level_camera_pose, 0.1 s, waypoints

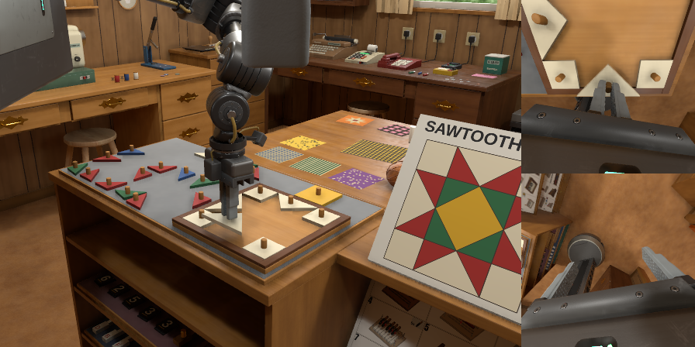R 3 16 222, 0 100 0, 3 0 -100, 110. L -60 438 893, 0 100 0, 55 0 -84, 11. Base. Camera 1318, 0 37 93, 100 0 0
R501504306500600500503500400110 L485609473500600500555500416011 B500500500

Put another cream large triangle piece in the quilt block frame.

R501504305 L485615473500600500556500417000
